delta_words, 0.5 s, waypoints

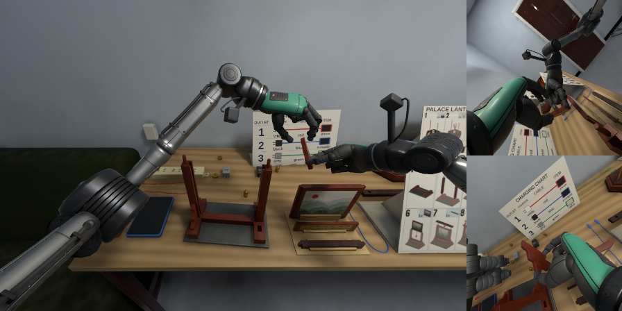R 223 285 373, -81 51 29, 51 37 78, 26, tips 15 17 124, 16 72 125, 7 45 62, -11 43 56, -22 42 51. L 169 209 372, 49 86 11, -85 45 29, 33, tips 15 -23 124, 24 -70 125, 6 -71 125, -10 -40 66, -21 -39 60. Base. Head 0 30. Camera 1334, 0 59 81, 100 0 0

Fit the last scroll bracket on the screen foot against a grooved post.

R left 14 up 9 near 7 tipaway 3 ccw 1 tipleft 2 close 15t501516497i501485497m500499501r500499500l501500500 L right 0 open 1t500500500i500500500l500500500 B500500500
